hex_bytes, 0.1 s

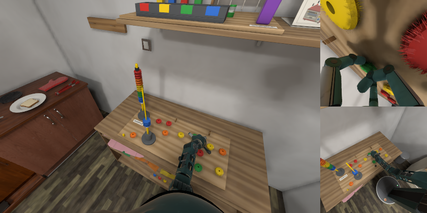R 268 819 472, 10 78 62, -96 24 -14, 48, tips 0 -30 142, -19 -11 99, -39 22 153. Base. Head 23 45. Camera 831, 0 70 71, 100 0 0

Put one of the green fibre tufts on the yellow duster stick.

800800800800800800C7A800800800800800800800800800800800800800800
